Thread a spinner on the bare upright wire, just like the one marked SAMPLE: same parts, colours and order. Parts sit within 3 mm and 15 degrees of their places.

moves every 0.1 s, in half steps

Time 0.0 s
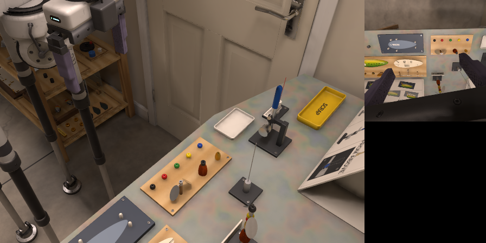C545 R465584367500600500551500586110e490562446

R500500500500500500460
R511514504499492503460
R525538510499480507460
R538556514498470510500
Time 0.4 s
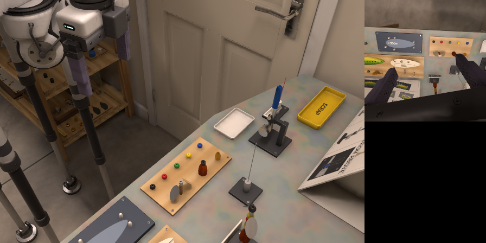C545 R468589369497600499543502590092e491564449

R544564516498466510460
R545564518498464510460
R545564518499464512460e503536547
R545566518497464513467e501536547
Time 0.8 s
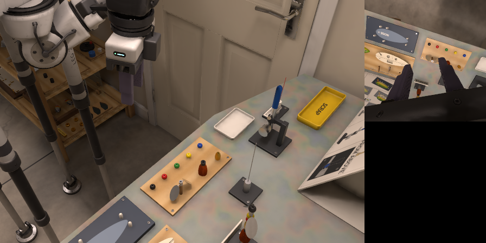C545 R477602372490599497518505598037e493572458

R546566517499464512500e500538545
R545566518498466510500e498538541
R546564515498466510500
R544564516496464511500
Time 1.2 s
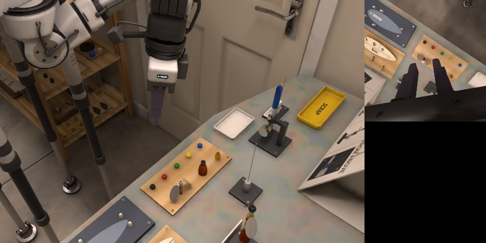C545 R485614375484598493496507600026e493580467

R546566517499464512500
R545566518499464512500
R544564516498464510500
R545564518498464510500
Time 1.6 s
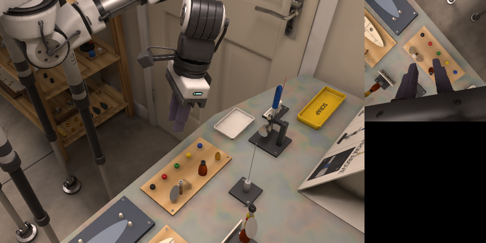C545 R495628378478597486470507595026e492589474

R545566518498466510500
R541560515498466510500
R535552512496464511500
R532552506498466510500
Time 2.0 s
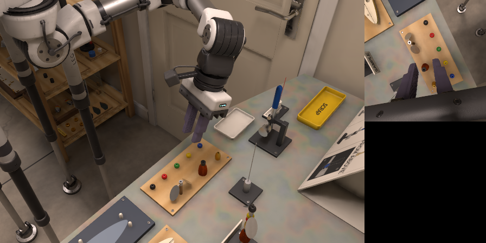C545 R504642381475594478443504582026e490597479

R533564504498470510500
R534572497500472509500e502530504
R530574489499472507500
R519554488498480505500
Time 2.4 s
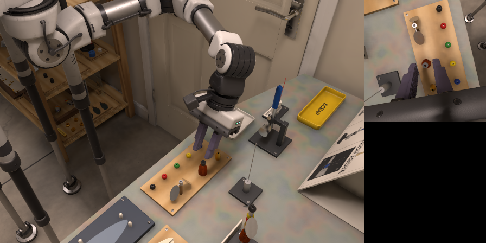C545 R510656380474592472428500569026e491603480

R508526494499490503500
hold
R500500500
hold
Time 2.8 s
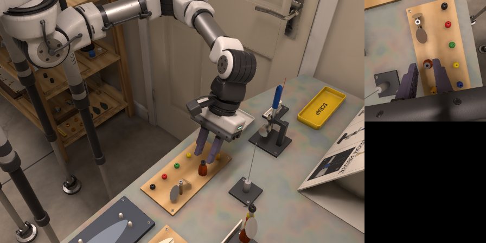C545 R511658380474592471426500568026e491605480

R500508500
R498520501
R496528502
R498526501500500500482
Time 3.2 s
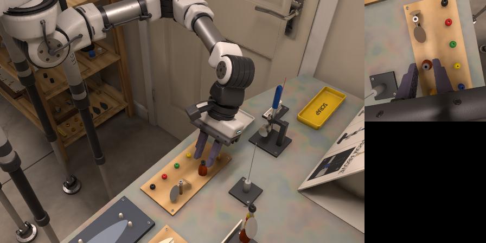C545 R511662380474592471427500568026e491607480

R500518500
R500510500
R500504500
hold
hold
R500502500500500500496
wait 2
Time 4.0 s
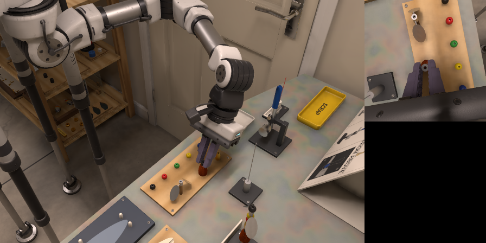C545 R511664380474592471426500568011e491608480

R500468500
R502430499
R508402498
R513394496
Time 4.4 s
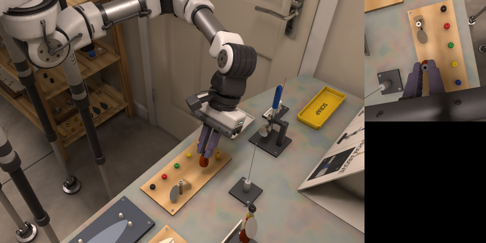C545 R511652380474592471426500568011e491602480

R519390493
R523390493
R533394490
R547404486
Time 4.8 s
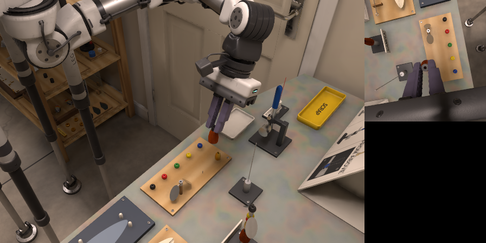C545 R515632378474592471426500568011e492592475

R569430477
R587460473
R588486474
R576500478
